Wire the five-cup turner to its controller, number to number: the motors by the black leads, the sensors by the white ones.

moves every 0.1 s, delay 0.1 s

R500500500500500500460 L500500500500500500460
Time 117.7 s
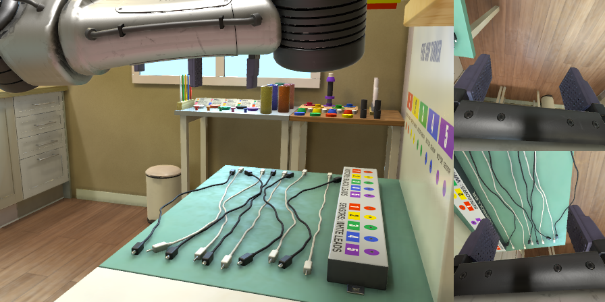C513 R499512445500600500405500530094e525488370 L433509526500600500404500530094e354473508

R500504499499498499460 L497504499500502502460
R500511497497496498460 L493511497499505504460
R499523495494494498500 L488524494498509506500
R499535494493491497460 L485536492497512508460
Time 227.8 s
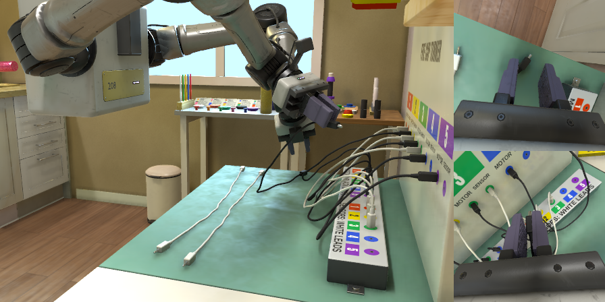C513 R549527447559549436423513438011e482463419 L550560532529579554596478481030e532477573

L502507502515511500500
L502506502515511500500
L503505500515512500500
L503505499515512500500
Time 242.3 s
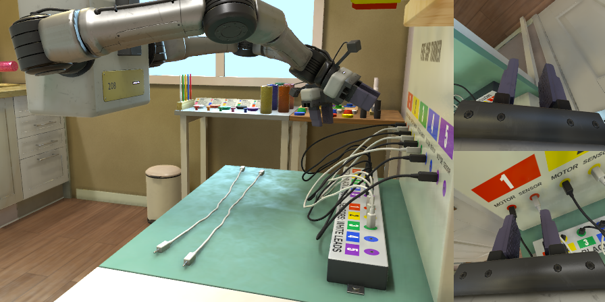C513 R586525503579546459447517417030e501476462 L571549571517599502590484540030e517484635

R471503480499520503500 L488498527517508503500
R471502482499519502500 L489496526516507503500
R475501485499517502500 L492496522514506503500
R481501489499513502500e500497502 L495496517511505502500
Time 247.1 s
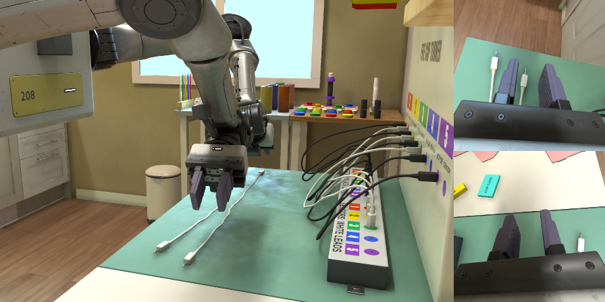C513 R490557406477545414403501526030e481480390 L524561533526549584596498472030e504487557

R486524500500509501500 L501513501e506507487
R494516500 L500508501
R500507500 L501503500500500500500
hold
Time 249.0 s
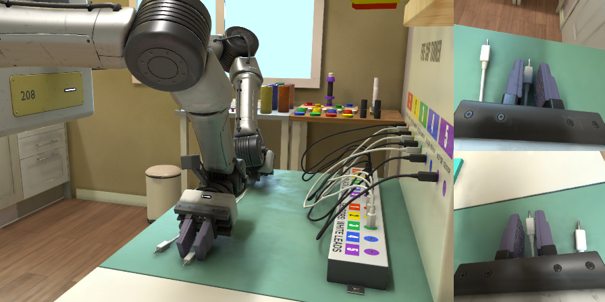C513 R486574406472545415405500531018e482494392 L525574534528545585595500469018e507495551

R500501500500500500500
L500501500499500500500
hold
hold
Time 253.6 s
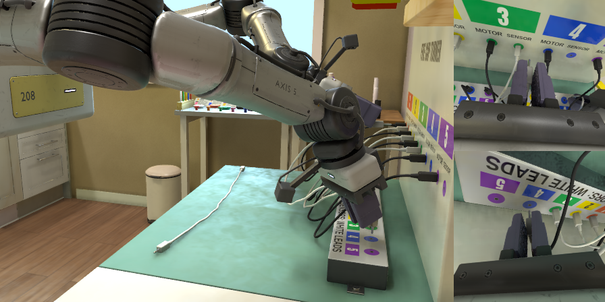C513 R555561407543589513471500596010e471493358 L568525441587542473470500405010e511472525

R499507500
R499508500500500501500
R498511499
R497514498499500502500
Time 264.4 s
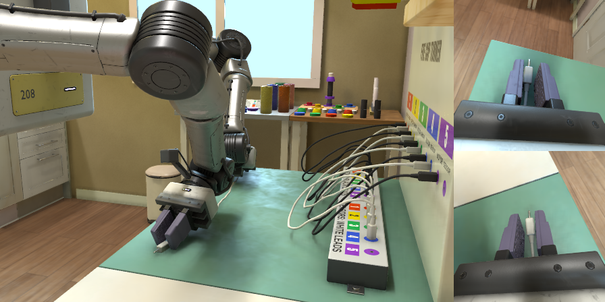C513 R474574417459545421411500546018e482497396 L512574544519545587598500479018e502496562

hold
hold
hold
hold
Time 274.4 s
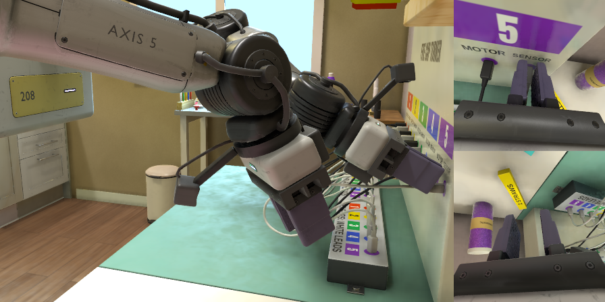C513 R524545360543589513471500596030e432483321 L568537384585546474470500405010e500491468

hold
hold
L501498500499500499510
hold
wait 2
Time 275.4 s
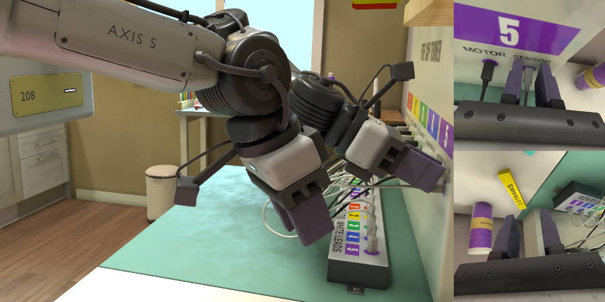C513 R523545361543589513471500596030e432483321 L568537384585545473470500405020e501491469

R475495508 L483484505e504477510
R463492511 L472476509
R457491513 L462472512501500500510
R459492513e472496490 L455474514
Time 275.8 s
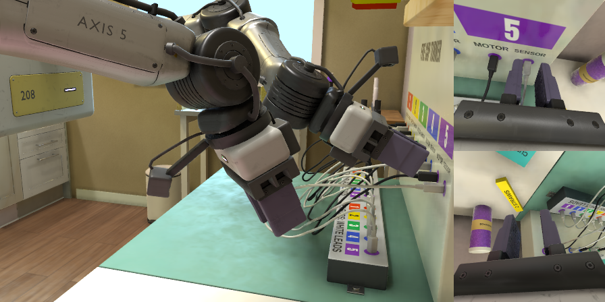C513 R512542364543589513471500596030e422481317 L560529386585544473470500405020e503479475

R468493511 L451479516
R480496506 L451485516
R491498503 L457489514
R497499501 L468493510
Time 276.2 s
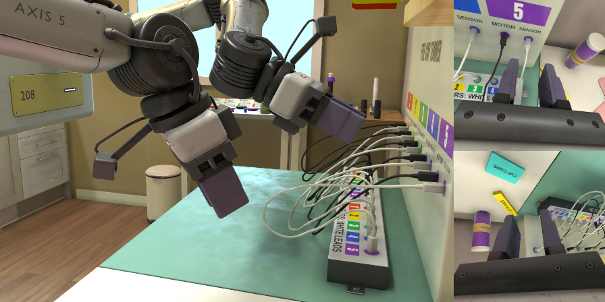C513 R501540368543589513471500596030e416480315 L542521392585545473470500405030e503471480

L481496506
hold
L498500501
Le498496499
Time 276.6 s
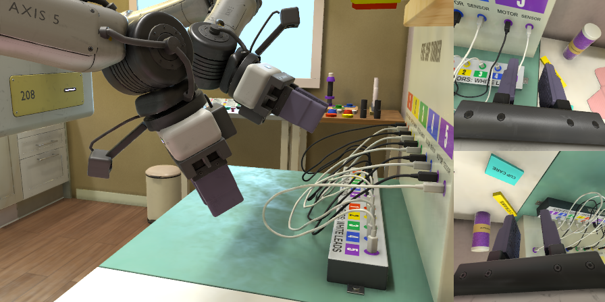C513 R500540368543589513471500596030e416481315 L533519395585545473470500405030e503467482

hold
hold
R500500500
hold
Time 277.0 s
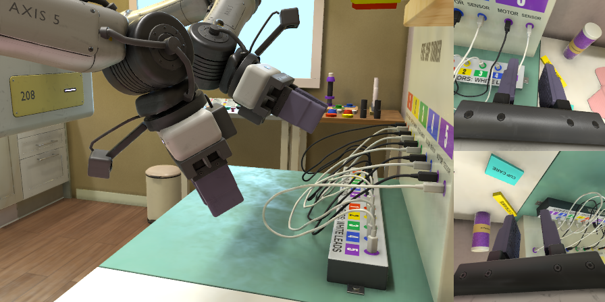C513 R500540368543589513471500596030e416481315 L532519395585545473470500405030e502466482

hold
hold
hold
hold
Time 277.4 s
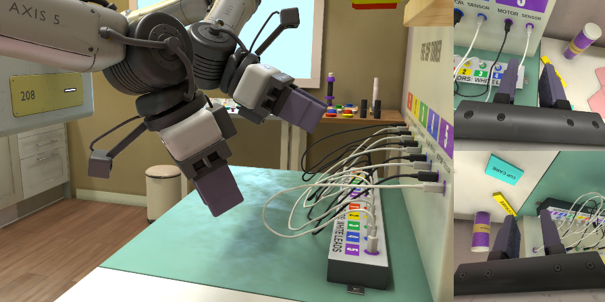C513 R500540368543589513471500596030e416481315 L532519395585545474470500405030e502466482

hold
hold
hold
hold
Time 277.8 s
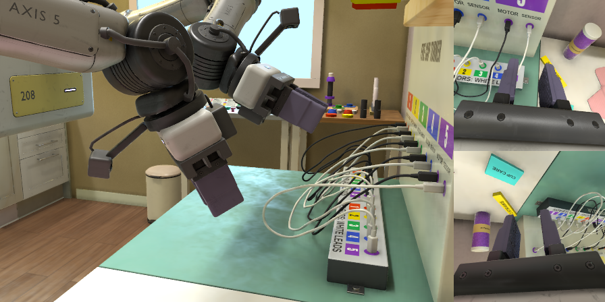C513 R500540368543589513471500596030e416481315 L532519395585545473470500405030e502466482

done
